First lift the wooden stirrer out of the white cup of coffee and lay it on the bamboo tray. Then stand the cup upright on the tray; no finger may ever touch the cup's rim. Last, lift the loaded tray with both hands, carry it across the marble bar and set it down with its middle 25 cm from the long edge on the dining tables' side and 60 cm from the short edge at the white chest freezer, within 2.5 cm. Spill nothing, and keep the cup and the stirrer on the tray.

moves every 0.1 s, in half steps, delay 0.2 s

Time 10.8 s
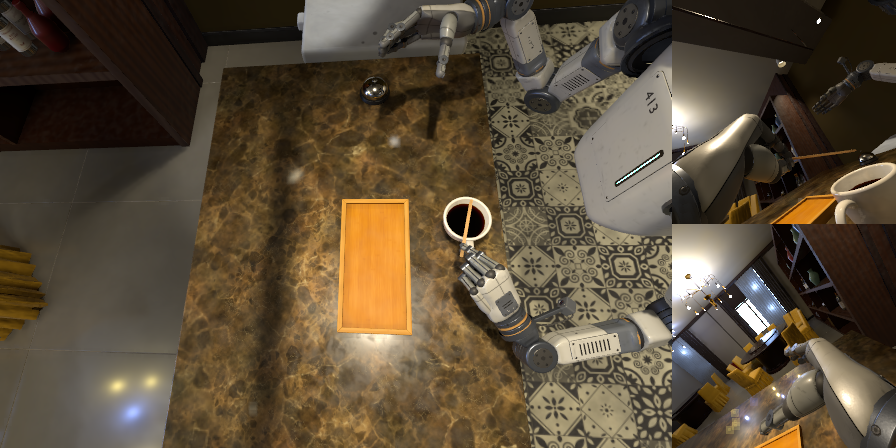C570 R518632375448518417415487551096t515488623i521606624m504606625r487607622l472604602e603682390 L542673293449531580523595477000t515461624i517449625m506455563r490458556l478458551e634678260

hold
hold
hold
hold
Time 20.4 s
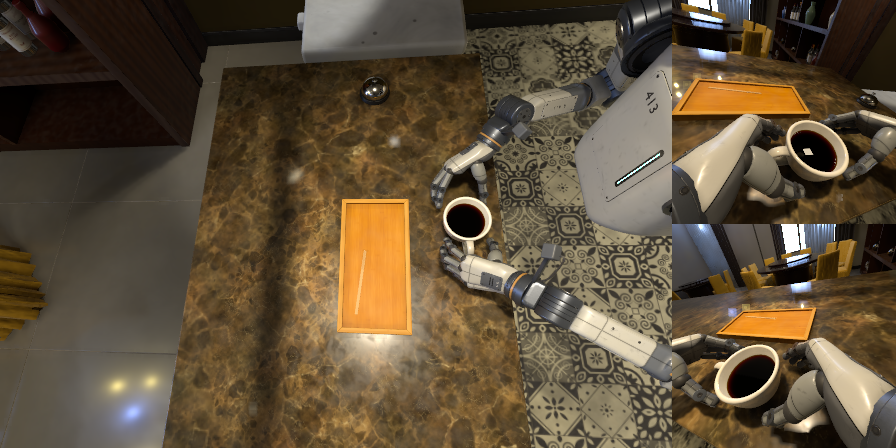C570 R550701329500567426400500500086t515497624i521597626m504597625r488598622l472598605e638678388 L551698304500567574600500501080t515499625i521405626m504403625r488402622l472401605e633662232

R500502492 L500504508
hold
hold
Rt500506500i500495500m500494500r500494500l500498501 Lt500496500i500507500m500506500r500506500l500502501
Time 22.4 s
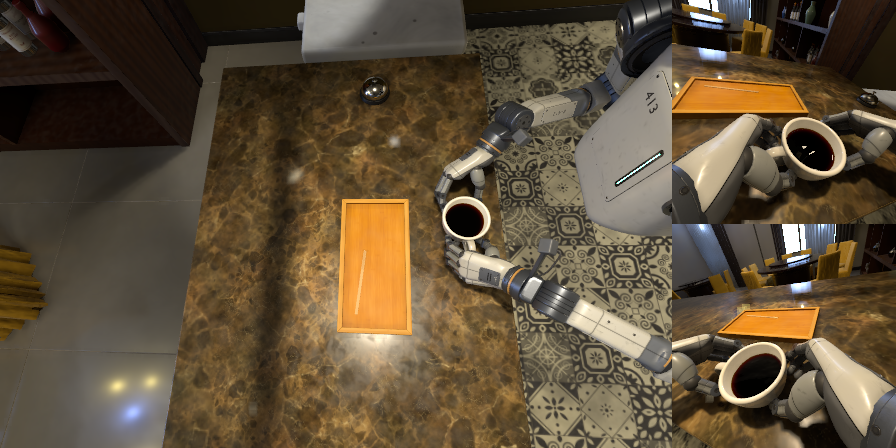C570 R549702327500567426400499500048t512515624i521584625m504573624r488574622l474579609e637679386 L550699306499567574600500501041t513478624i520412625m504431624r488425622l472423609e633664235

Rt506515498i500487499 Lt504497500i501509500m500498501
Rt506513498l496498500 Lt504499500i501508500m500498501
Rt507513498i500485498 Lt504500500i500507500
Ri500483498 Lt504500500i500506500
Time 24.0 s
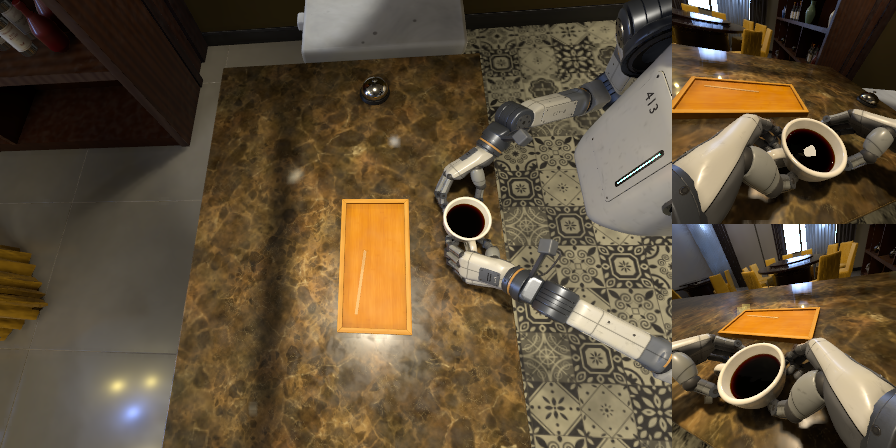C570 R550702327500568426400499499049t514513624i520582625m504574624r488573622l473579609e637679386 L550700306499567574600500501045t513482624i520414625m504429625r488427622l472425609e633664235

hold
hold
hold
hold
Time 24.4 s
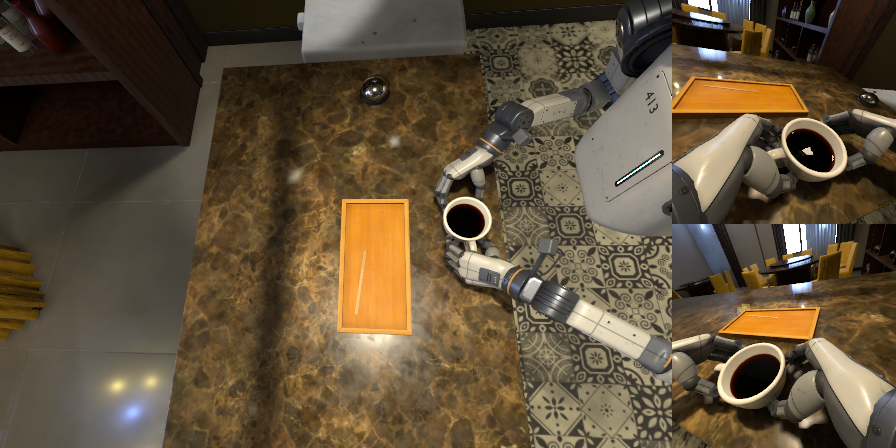C570 R550702327500568426400499499049t514513624i520582625m504574624r488573622l473579609e637679386 L550700306499567574600500501045t513482624i520414625m504429625r488427622l472425609e633664235

hold
R501498496 L499494504
R498492494 L497486503
R493480492 L494476502
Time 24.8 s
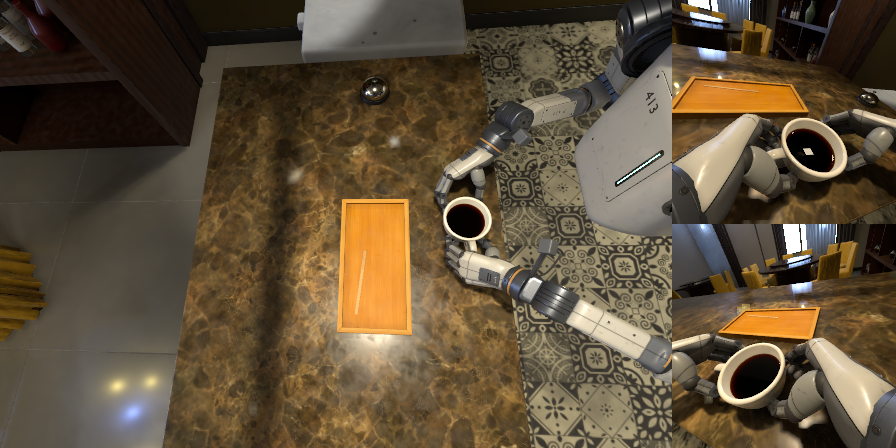C570 R550702327500568426400499499049t514513624i520582625m504574624r488573622l473579609e637679386 L550700306499567574600500501045t513482624i520414625m504429625r488427622l472425609e633664235

R489468491 L489468499
R484464488t506514498i500490499m500501500l503497500 L484468497
R477466486e464514492 L477470495
R467474481t506513498e449516499 L467476489
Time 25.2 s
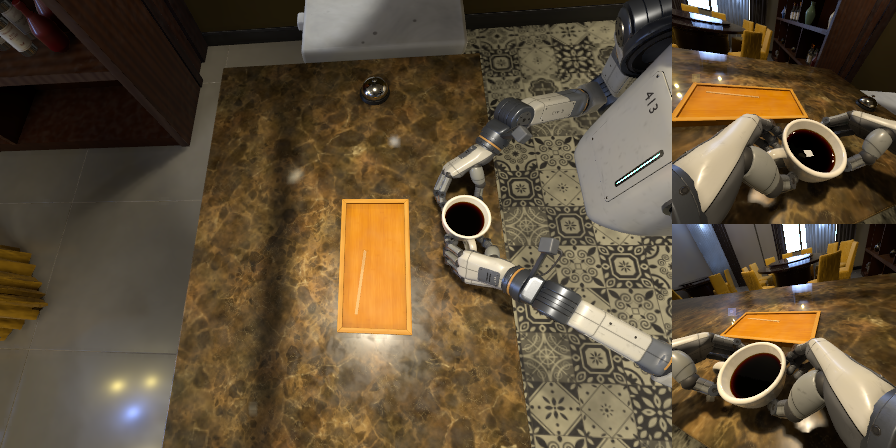C570 R548697327500568426400500499049t514514624i520582625m504574624r488573622l468578609e635680385 L548694305500567574600500501045t513482624i520414625m504429625r488427622l472425609e632664234

R457482476498500501500e439516494 L458482486
R444490469t506514498i500488499e427514496 L445492479
R434494464t506515498m500499500e418512494 L435496474
R430496463e413506496 L429498474
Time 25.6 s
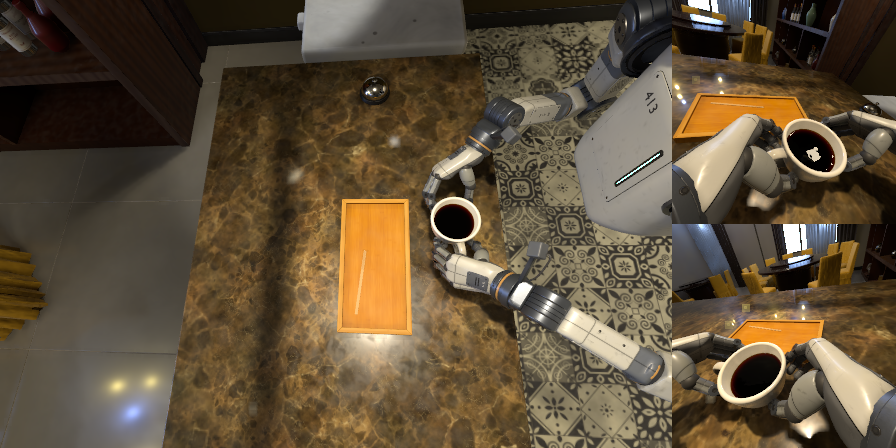C570 R540693323501567426400500499050t514514624i520582625m504574624r488573622l472575609e625683385 L540690302500567574600500501045t513482624i520414625m504429625r488427622l472425609e625664231

R430494463e415502491 L429500474
R431494461498500501500e415496491 L429498474
R431494461e419490488 L428498472
R434496462e422484493 L433498475
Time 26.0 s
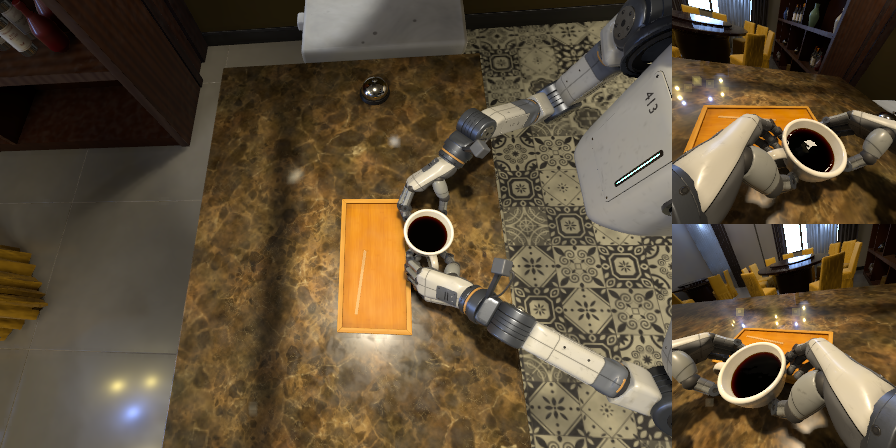C570 R524693317501568426400500500049t514514624i520582625m504574624r488573622l472575609e607684384 L525690295500567574600500501045t513482624i519414625m504429625r488427622l472425609e612664228

R439496465t506513499e426480498 L439500479
R451498469e439480500 L449502485
R463502476 L463506489
R478506482 L477510495
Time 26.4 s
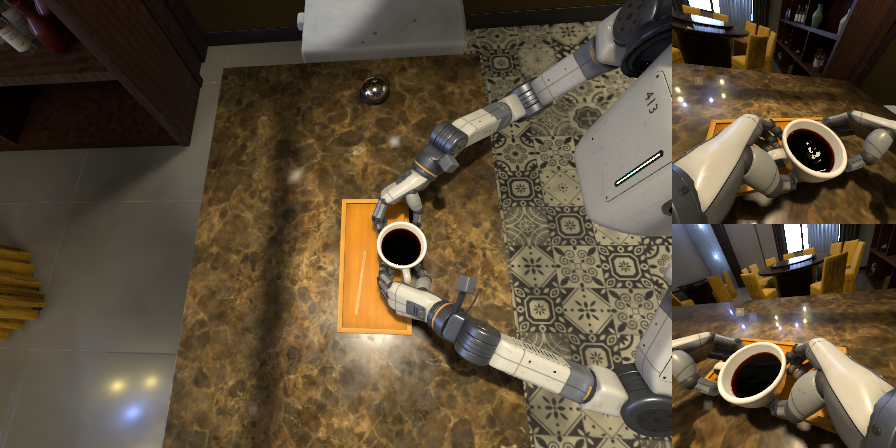C570 R510693311500568426400500500049t514514624i520582625m504574624r488573622l472575609e590681384 L511690289500567574600500501046t513483624i519414625m504429625r488427622l472425609e600665229

R487510485e485494498 L485516500
R492514488t506513499i501489499m500501500e487494506 L492520502
R497516490e493496504 L497520505
R501514491 L500516506
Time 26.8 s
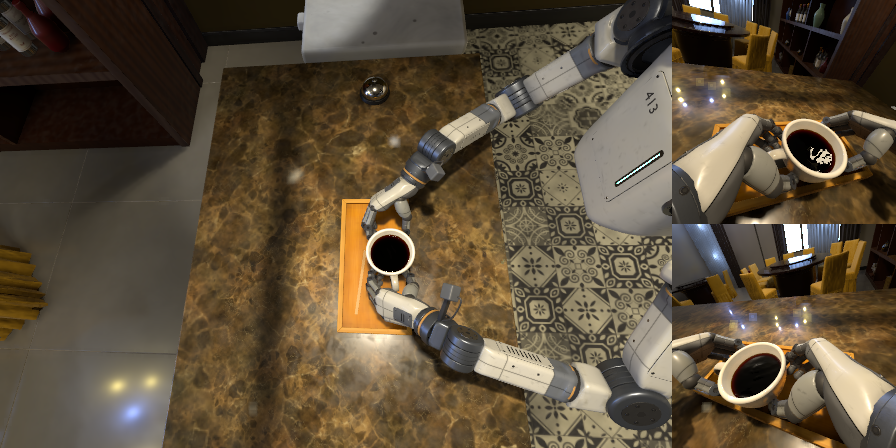C570 R505696308500568427400500500049t514514624i520582625m504574624r488573622l472575609e584679383 L506693286500567574600500501046t513483624i519414625m504429625r488427622l472425609e596666231

R501508491t505509499i500492499 L500512508t503498500i501502500
R501506491t502503500i500497500 L502508508t501499500i500501500
R503504491497498499500t500499500i500501500m500501500r500501500l498502500 Lt500501500i500499500m500499500r500499500l500499500
Rt500497500i500503500m500503500r500504500l498504500 L502502506t500504500i500497500m500496500r500496500l500496500
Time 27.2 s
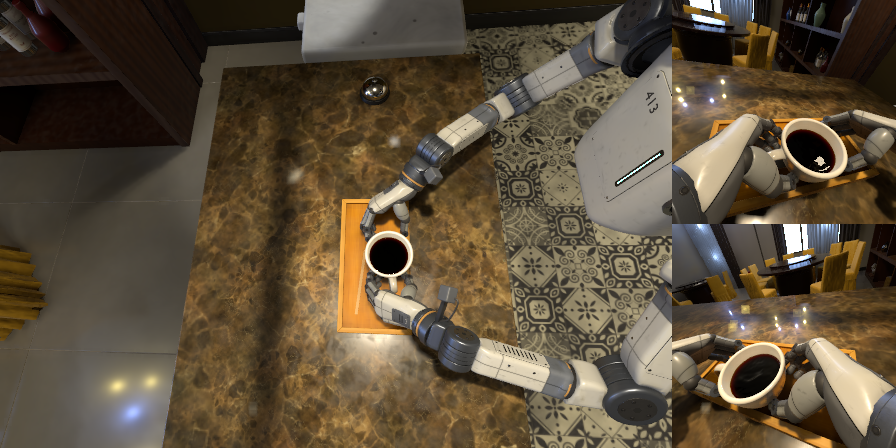C570 R505699308499568427400499500050t513514624i520583625m504574624r488573622l474575609e583678385 L506696286499567574600500501046t513483624i519414625m504429625r488427622l472425609e596667233

Rt501495500i500504500m500505500r500506500l498506500 Lt501506500i500495500m500494500r500494500l500494500
Rt502486500i501513500m500516501r500515501l496521498 Lt502517500i501487500m500483500r500482500l500482498
Rt503486500i501513500r500515500l496520497 Lt503518500i502489500m500483500r500485500l498484498
Rt502492500i501508500r500512499l498515496 Lt502511500m500487500r500489500l501489498
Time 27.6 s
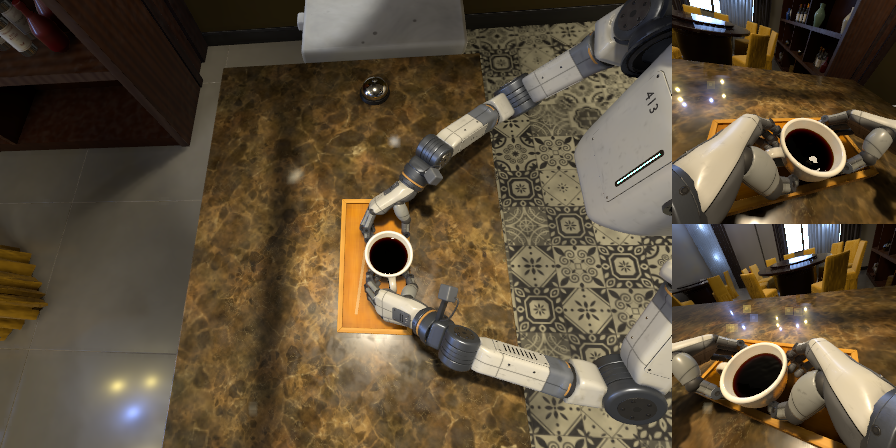C570 R505699308500567426400499499059t513509624i520588625m504579624r488578622l474579609e583678384 L506696287499567575600500501056t513487624i519409625m504424625r488422622l472420609e596667233

Rt501500500i500497500r499507499l500505497 Lt501501500i501503500
Ri500494500m500501500 Li500508501l501500500
Rt500502500i500495500m500501500r499503500l499501500
Rr499503500l499499501 Li500504500
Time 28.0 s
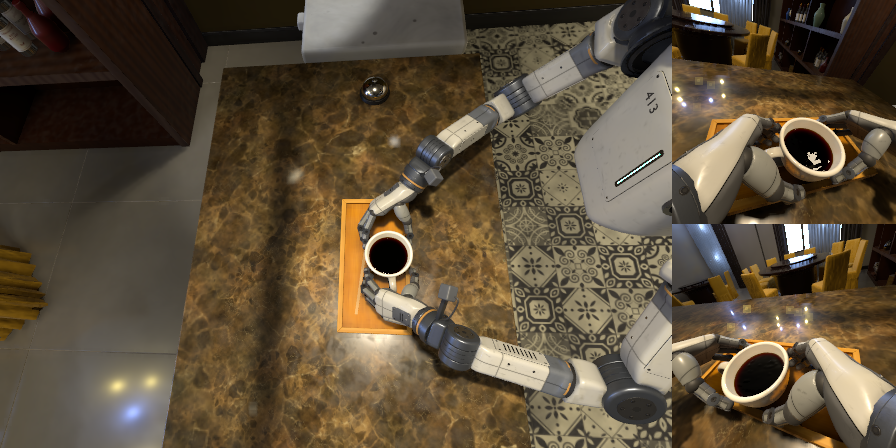C570 R505699307500567426400500499079t515500624i521595626m504591625r488592621l473596606e583678384 L506697287499567575600500501080t515500624i521402625m504408625r488408622l473406607e596667233

Rl500498501
Rl500498501
hold
R499500503t500499500i500501500m500501500r499502500 L499500498t500501500i501500500m500498500r500498500l500499500
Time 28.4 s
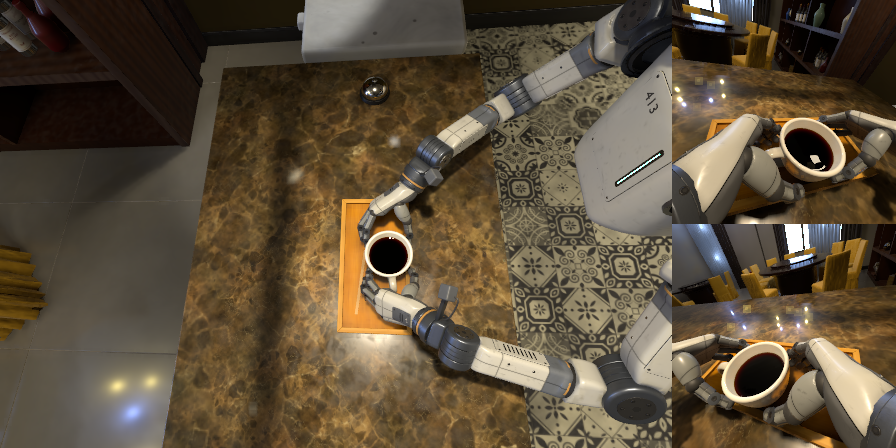C570 R505699307500567426400500499076t515501624i521593625m504592625r488594621l473595607e583678384 L506697287499567575600500501076t515499624i521407625m504408625r488408622l472406607e596667233

R499496511l499500500 L499496490
R500492521m500501500 L500490479
R499482538r499500500 L500482460i499500500
R499474557502500499500t500507500i500494500m500494500r500494500l500495502 L501474443498500501500t500493500i499507500m501506500r500505500l500505502
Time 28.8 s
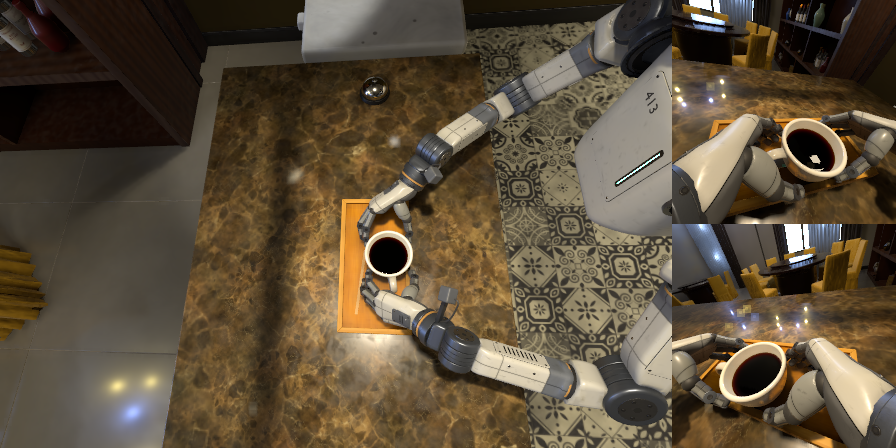C570 R505699309500567426400500499078t515500624i521593625m504593625r487595621l472594608e583678385 L506696286499567575600500501078t515500624i522407625m503407625r488406622l472406607e596667233

R501466565508502500500t500512500i500488500m500488500r501488500l500495501 L499468435492500500500t500488500i499512500m501512500r500511500
R503464564517504501500t500504500i501500500m500498500r501493500l500497501 L498466434484500501500t500493500i500506500m500511500r500511500l500505501
R504466551525506500500t500509500i500496500m500498500r500493500l500495500 L496466440475498501500t500494500i500505500m500505500r500504500l500504500
R504470541532508501500t500504500i500496500m500497500r500496500e485486511 L497468451467496502500t500496500r500503500l500504500
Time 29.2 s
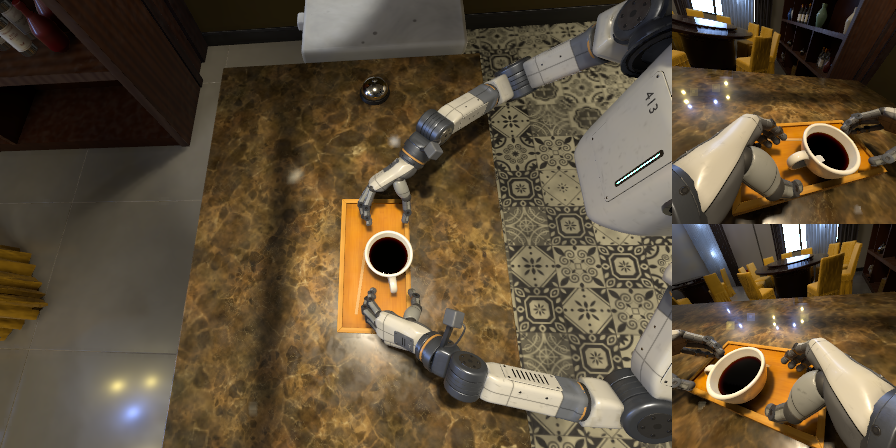C570 R505693321499570429400500501062t515508624i521585626m504585625r487587621l473588609e584675394 L506690273499570571600500501061t515492624i521416625m504415625r488414622l473411609e597662228

R504474534536508501500i500496500e480486502 L496472455463496503500t500491500i500506500m500501500
R504478534536508501500t500501500m500499500e474484504 L495478458463498503500t500498500i500502500
R504482534536508501500t500512499i500494500m500497500e471482503 L495482458465498501500t500501500i500499500l500501500
R504486532535508499500t500499500i500500499m500499500e473482500 L495484458465498503500
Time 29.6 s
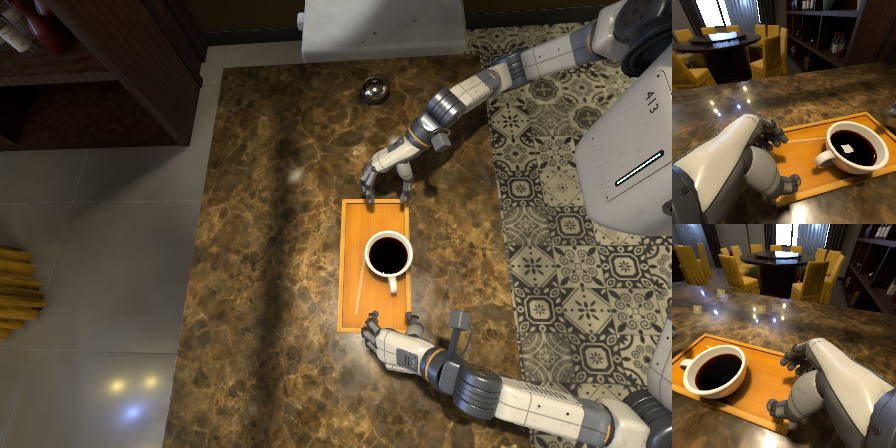C570 R506687331495585448400498507055t515513624i521583626m504583625r488582621l473584609e581672398 L505684261496585552600503503050t515485624i521421625m504418625r488418622l473415609e597653221

R503490529532506501500t500497500i500499500e476484497 L497488463469498501500
R503492522525504500500 L497492471473498502500
R503496516519504500500 L498494480482498502500
R501498510513502500500e487486506 L498498488490498501500
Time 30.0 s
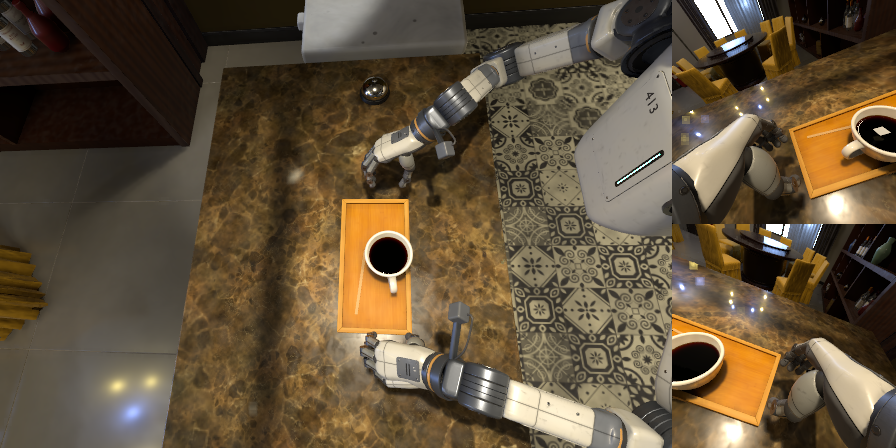C570 R507684339492595471401495512053t515514624i521582625m504581626r488582621l473584609e575668398 L504681252494595529600505504053t515487624i521419625m504419625r488418622l473416609e596647218

R501500504 L500500494
L499500498498500501500
hold
hold
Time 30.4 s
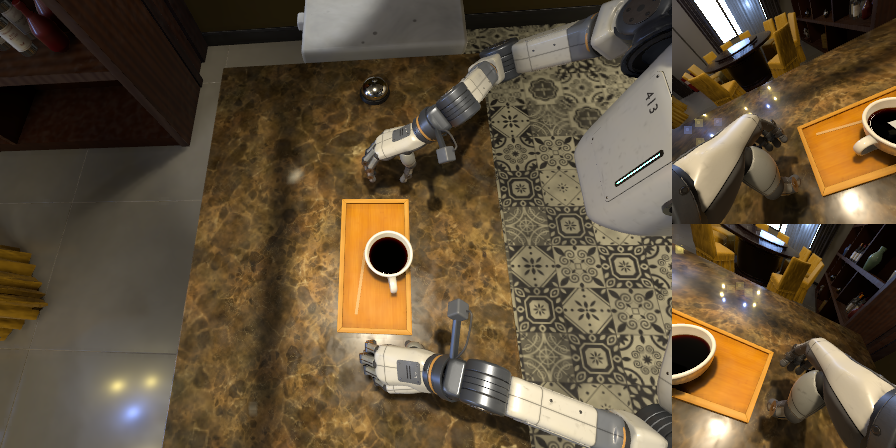C570 R507683342491597479401494513054t515513624i521581626m504582626r488582621l473584609e573666399 L504681249493597522600506505053t515487624i521419625m504419625r488418622l473416609e595645217

hold
R500510500e500510500 L500510500e500510500
R500526500e500526500 L500526500e500526500
R500542500e500538500 L500542500e500538500
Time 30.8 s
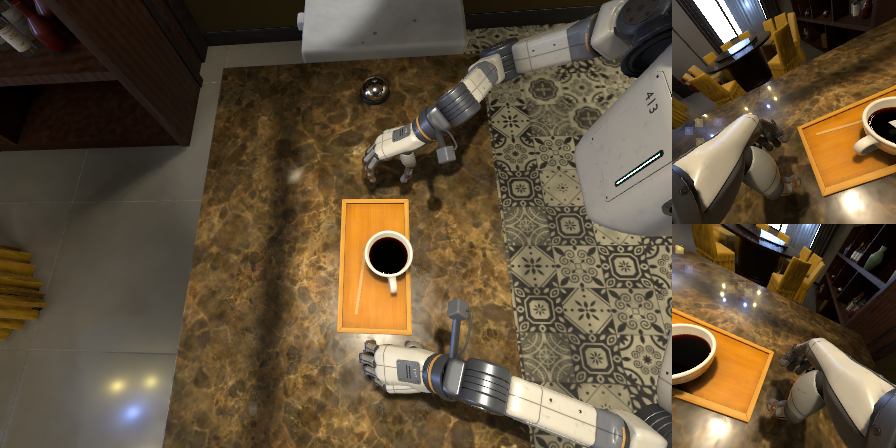C570 R507684341491597479401494513054t515513624i521581626m504582626r488582621l473584609e573666399 L504681249493597522600506505053t515487624i521419625m504419625r488418622l473416609e595645217

R500550500e503542501 L500550500e501544502
R500548500e503542501 L500548500e501544502
R500540500e500540500 L500540500e500540500
R500538500e497540499 L500538500e500540500
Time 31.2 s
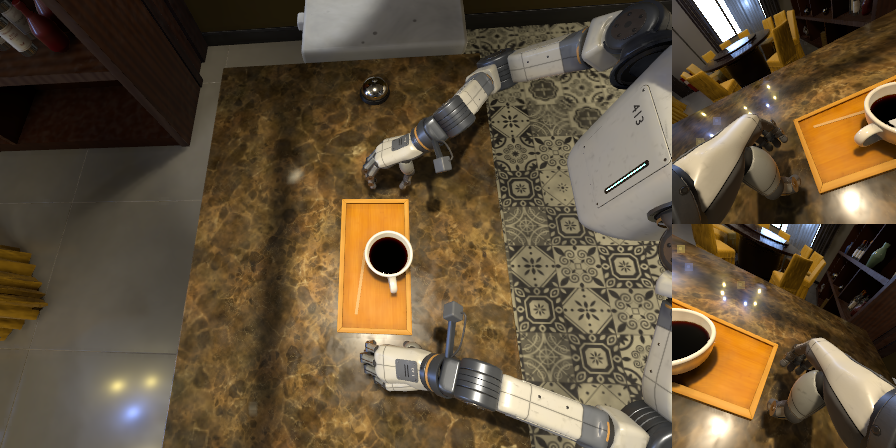C570 R507694341492597479401494512054t515513624i521581626m504582626r488582621l473584609e573673399 L504691249493597522600506505053t515487624i521419625m504419625r488418622l473416609e595653217

R500528500e495538497 L500530500e497536499
R500514500e495524497 L500514500e497522499
Re497506499
hold
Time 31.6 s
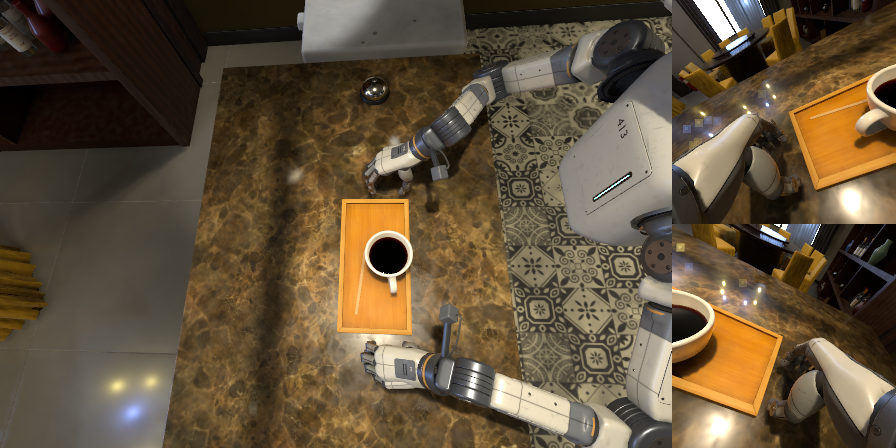C570 R507701341492597479401494513054t515513624i521581626m504582626r488582621l473584609e573682399 L504698249493597522600506505053t515487624i521419625m504419625r488418622l473416609e595662217

hold
R500502500
R500502500
R500508500 L501508502
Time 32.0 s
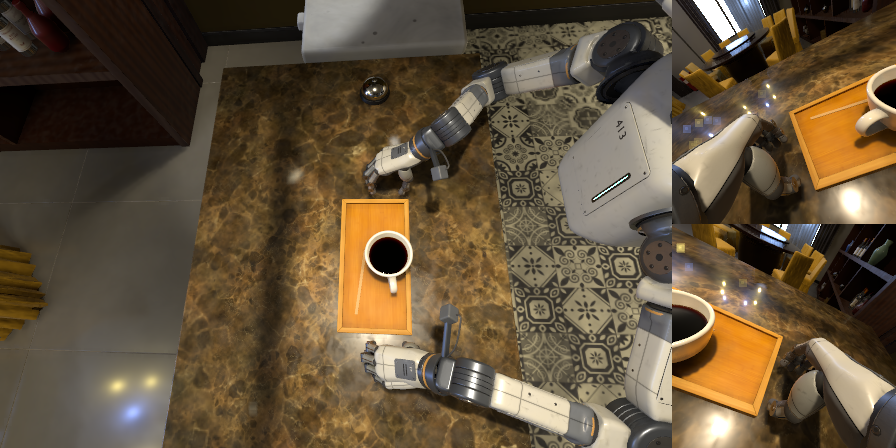C570 R507701341492597479401494513054t515513624i521581626m504582626r488582621l473584609e573683399 L504698249493597522600506505053t515487624i521419625m504419625r488418622l473416609e595662217

R498516501500502500500 L500516506
R496524501 L501526510
R497528499 L500530513499502498500
R498520492 L500520515
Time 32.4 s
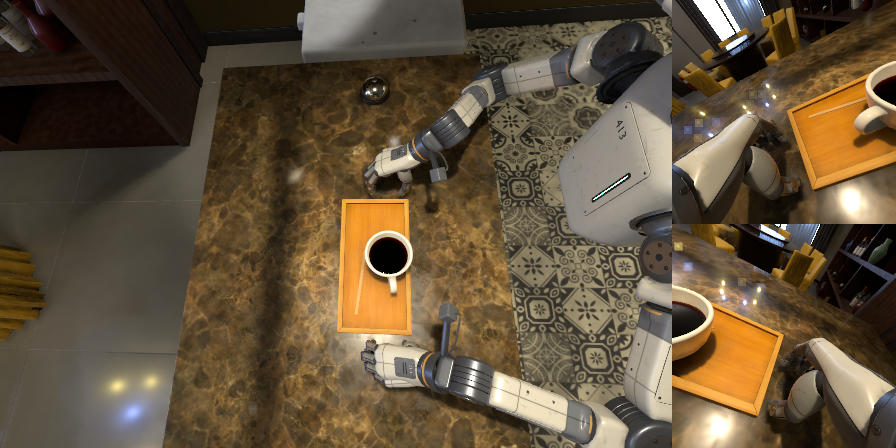C570 R507703341491597479401494513054t515513624i521581626m504582626r488582621l473584609e573684399 L504700250493597522600506505053t515487624i521419625m504419625r488418622l473416609e595663218

R500514485e494498495 L500508519500500500500
R502514479e490496495 L500504521
R501514477e489496493 L500502519
R502514474t506501501e491498492 L500502521i501500500
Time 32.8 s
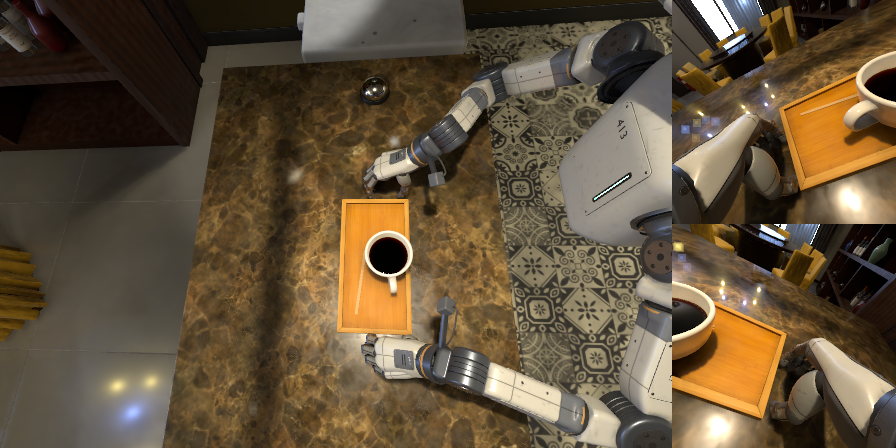C570 R506705340491597479401494513054t511512624i521581626m504582626r488582621l473584609e573684399 L504703253494597522600506504053t513487624i520419625m504419625r488418622l473416609e595666219

R502514474i502500500e494498494 L500504525t504501501
R502516474t508501501i502500500e496502493 L501504523
R503516476496496499500t510501501 Lt507501501
Rt512502501i504500500 Lt509502501
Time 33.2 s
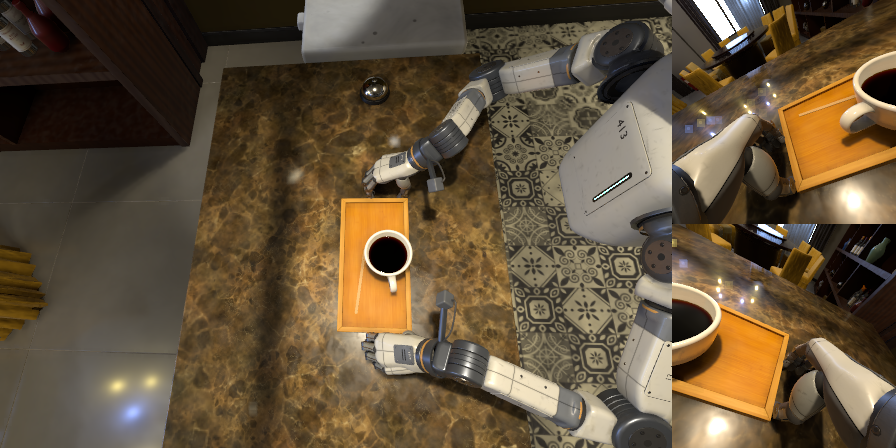C570 R506705339491598480401494515055t509512624i518582625m504582626r488582621l473584609e571682398 L504703254493598520600506506053t510487624i518419625m504419625r488418622l473416609e594667220

Rt514502501 Li504501501
Rt515502501i505499500 Lt511502501i505501501
R505516475t516502502 L500508521
R504516474t517502502i506499501e499500496 L501510523t512502501
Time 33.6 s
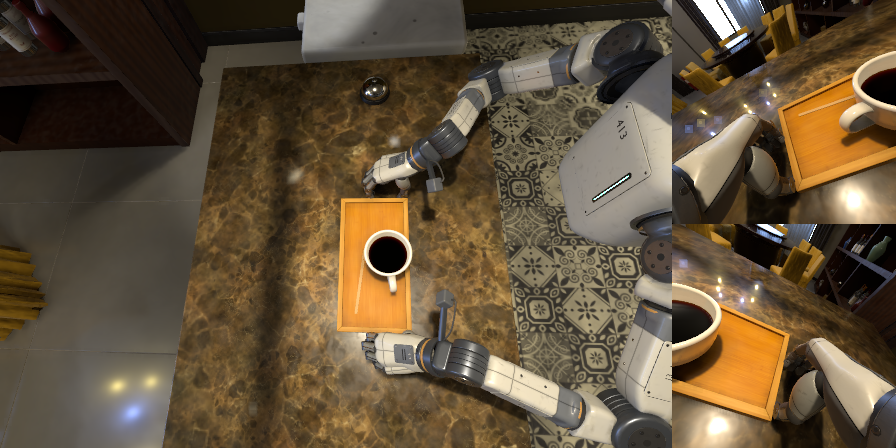C570 R506705339492598480401495515055t508512624i517582625m504582626r488582621l473584609e570681398 L504703254493598520600506506053t510487624i518418625m504419625r488418622l473416609e594667220

Rt518502501 L501512525t513502500i506501500
R504516472t520502501i507498501 Lt514502500
Rt511501500i504499500m500499500 Lt514502500
Rt507505500i503497500m500498500 Lt515502501i507501501
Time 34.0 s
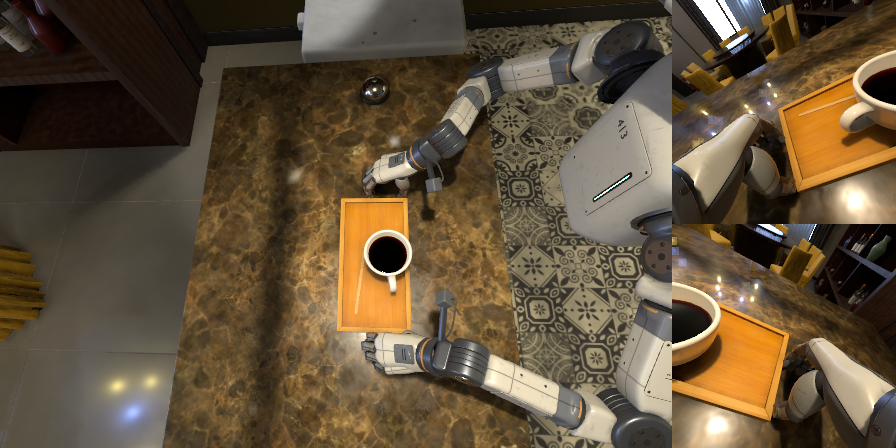C570 R505705339492598481401495516055t510512625i518582625m504582626r488582621l473584609e569680399 L504703254493598519600506506053t511487624i518419625m504419625r488418622l473416609e594667220

Rt506509499i502495500m500497499 L502510527
R506510473t506508500 L502506527t515502500i507501500
R504504474t507506500i504496500m500499500 L503500529t515502500i507501500
R505494475t508503500i504496500m500501500 L503490529t515502500
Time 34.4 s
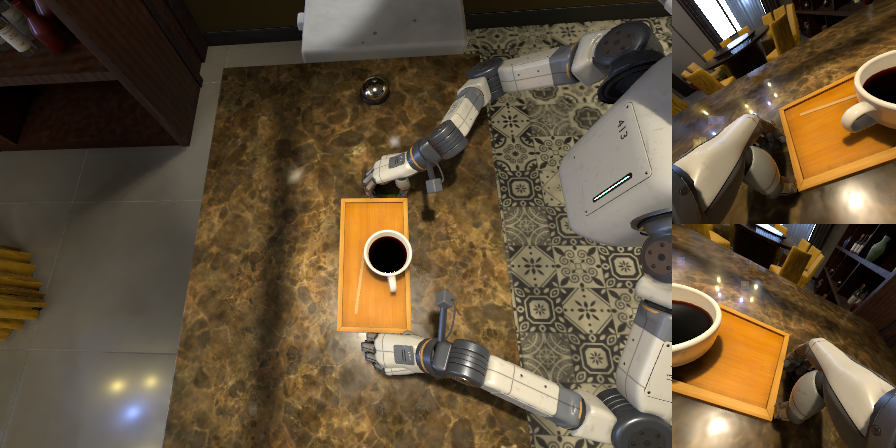C570 R506705338492598481401495516053t508513624i517582625m504580625r488582621l473584609e569680399 L504703254493598519600506506053t513487625i520419626m504419625r488418622l473416609e594667220

R505482475t508502501i504497500 L503478529t515502500i507501500
R506476473t509500501 L500472527i507500500
R506476473t509499501 L502478527t514501499
R506482471t510498501 L502486527i506499500
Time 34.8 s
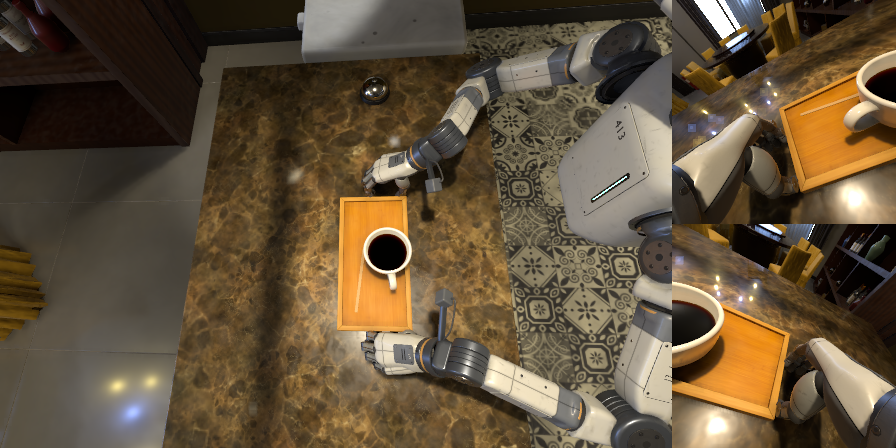C570 R505703339492598481402495517051t505516623i516584625m504580625r488582621l473584609e569680399 L504701254494598519600505506054t515488625i521420625m504419625r488418622l473416609e593666220

Ri505497500
Rm501501500
Rt510498501
Ri505497501 Lt514500500i505499500
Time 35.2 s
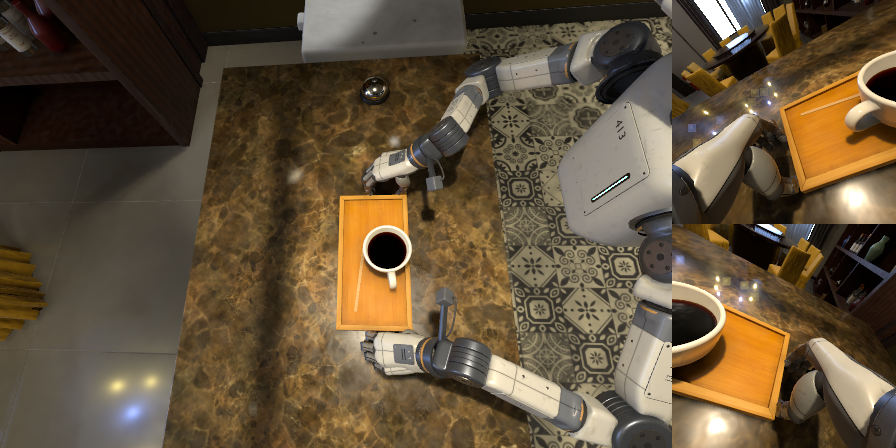C570 R505702339492598481402495517051t505516623i516584625m503581625r488582621l473584609e568679399 L504699254494598519600505506054t515488624i522420625m504419625r488418622l473416609e593665219

hold
Rt510497501 Li505498501
hold
hold
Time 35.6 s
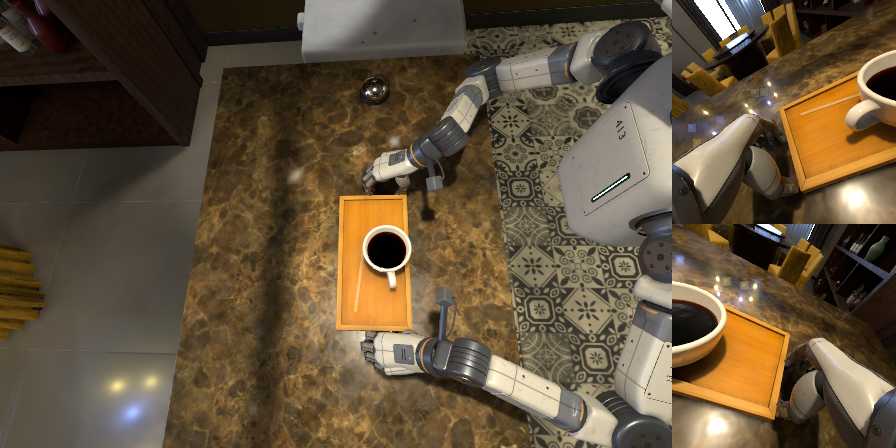C570 R505702339492598481402495517052t505516623i516584625m504581625r488582621l473584609e568679399 L504699254494598519600505506054t515488624i522419625m504419625r488418622l473416609e593665219

Lt514501500
Li504498500
hold
hold
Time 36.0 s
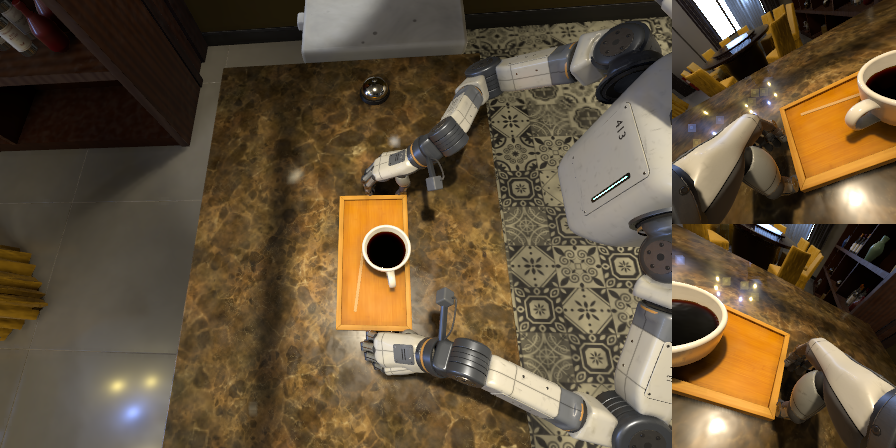C570 R505702339492598481402495517052t505516623i516584625m504581625r488582621l473584609e568679399 L504699254494598519600505506053t515487624i522419626m504419625r488418622l473416609e593665219

hold
hold
hold
hold
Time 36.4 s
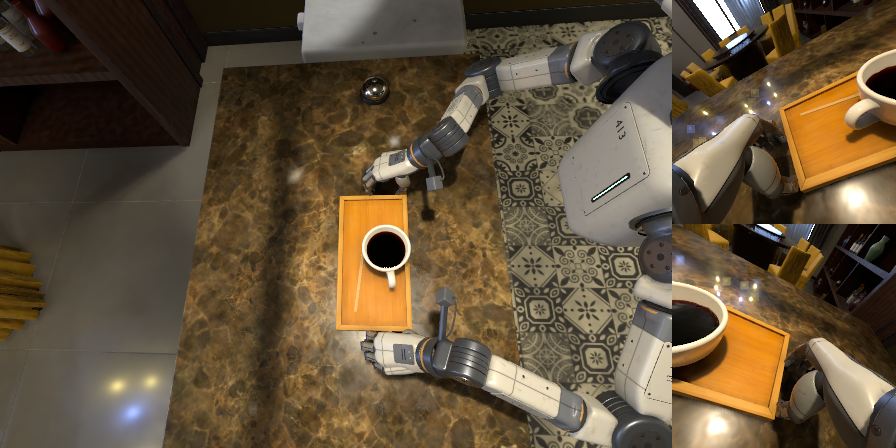C570 R505702339492598481402495517052t505516623i516584625m504581625r488582621l473584609e568679399 L504699254494598519600505506053t515488624i521419626m504419625r488418622l473416609e593665219

Li504498499
hold
Lt514501500
hold
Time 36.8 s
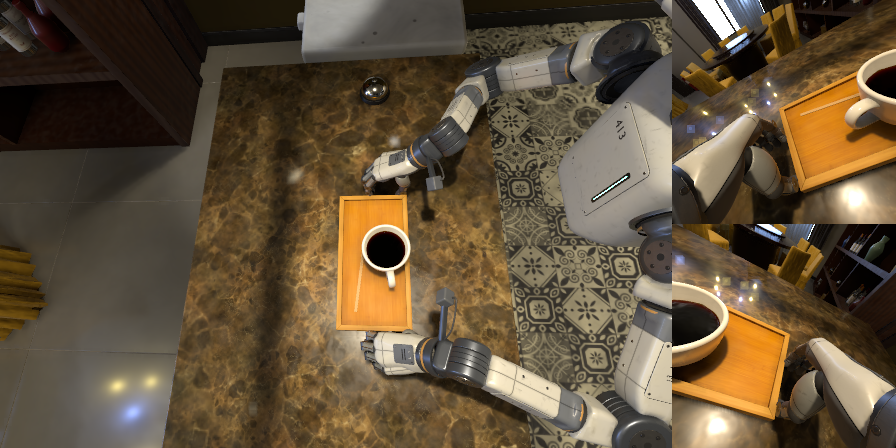C570 R505702339492598481402495517052t505516623i516584625m504581625r488582621l473584609e568679399 L504699254494598519600505505054t515488624i521419625m504419625r488418622l473416609e593665219

hold
hold
Li505498501
hold
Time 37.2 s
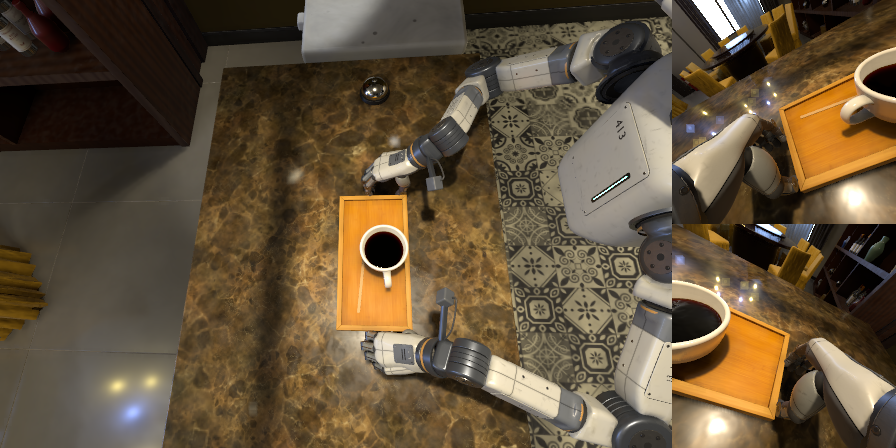C570 R505702339492598481402495517052t505516623i516584625m504581625r488582621l473584609e568679399 L504699254494598519600505505054t515488624i521419625m504419625r488418622l473416609e593665219

hold
hold
hold
hold
